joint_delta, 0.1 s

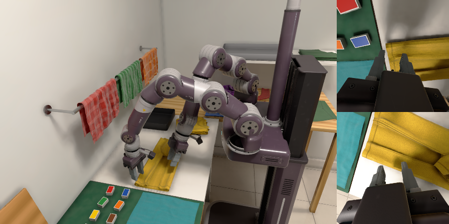R joints -54 46 5 107 110 -9 -89, 361 175 851, 31 19 -93, 52 -85 0, 38. L joints 11 53 4 91 3 32 -30, 499 267 823, -2 -3 -100, -29 -96 4, 35. Torso joints 687. Base. Camera 114 988 1565, 26 -84 -48, -96 -27 -5

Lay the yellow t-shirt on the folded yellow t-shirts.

R473551444480595454487500 L500505501496503498532500 B500500500
